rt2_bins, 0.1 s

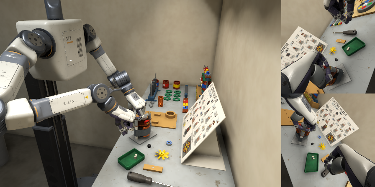R 441 -202 178, -2 -1 -100, 86 50 -2, 0, tips 13 38 123, 19 48 125, 7 44 68, -10 41 61, -21 40 55. L 440 -13 132, 3 6 -100, -87 49 0, 0, tips 17 -36 105, 19 -57 107, 7 -44 68, -10 -41 61, -21 -40 55. Base. Camera 668 -846 644, -22 89 -39, 97 24 -1

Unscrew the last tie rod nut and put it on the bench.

0 128 128 128 128 128 128 255 128 128 128 128 128 128 128 128 128 128 128 128 128 128 128 128 128 128 129 129 167 255 128 127 128 128 129 128 128 128 128 127 128 127 128 128 128 128 128 128
